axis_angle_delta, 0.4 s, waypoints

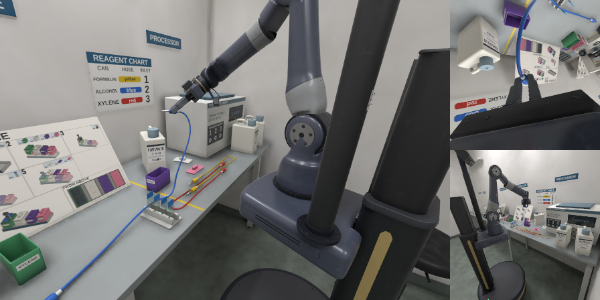R 514 163 314, 35 67 -66, -88 47 1, 15. Base. Camera -163 557 447, 66 -66 -35, -69 -72 5

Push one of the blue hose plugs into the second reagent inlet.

position: 3.2 -12.9 -7.6; rotation: -0.10 0.09 -0.99 15.7; gripper: 0.0
